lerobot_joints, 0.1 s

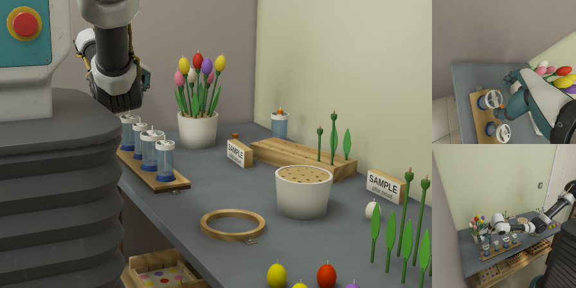R joints 34 12 73 -13 -78 39, 587 -399 149, -1 0 -100, 72 -70 0, 62, tips 15 8 124, 24 85 126, 6 85 125, -10 40 66, -21 39 60. Torso joints 443. Base. Camera -1003 97 523, 87 -41 -29, -43 -90 1
{"j1.pos": 33.8, "j2.pos": 12.3, "j3.pos": 72.6, "j4.pos": -13.0, "j5.pos": -78.2, "j6.pos": 39.3, "grip.pos": 64, "thumb_x.pos": 14.9, "thumb_y.pos": 8.5, "thumb_z.pos": 124.4, "index_x.pos": 23.7, "index_y.pos": 85.3, "index_z.pos": 125.6, "middle_x.pos": 6.3, "middle_y.pos": 85.0, "middle_z.pos": 125.3, "ring_x.pos": -9.5, "ring_y.pos": 40.3, "ring_z.pos": 65.8, "little_x.pos": -21.2, "little_y.pos": 38.6, "little_z.pos": 59.7, "t1.pos": 443.1, "forward.pos": 0.0, "left.pos": 0.0, "turn_left.pos": 0.0}

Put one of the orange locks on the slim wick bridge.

{"j1.pos": 34.2, "j2.pos": 12.5, "j3.pos": 72.8, "j4.pos": -12.7, "j5.pos": -78.7, "j6.pos": 39.1, "grip.pos": 64, "thumb_x.pos": 15.0, "thumb_y.pos": 8.6, "thumb_z.pos": 124.4, "index_x.pos": 23.7, "index_y.pos": 85.9, "index_z.pos": 125.4, "middle_x.pos": 6.3, "middle_y.pos": 85.5, "middle_z.pos": 125.1, "ring_x.pos": -9.6, "ring_y.pos": 40.3, "ring_z.pos": 65.7, "little_x.pos": -21.0, "little_y.pos": 38.6, "little_z.pos": 59.8, "t1.pos": 443.1, "forward.pos": 0.1, "left.pos": 0.0, "turn_left.pos": 0.0}
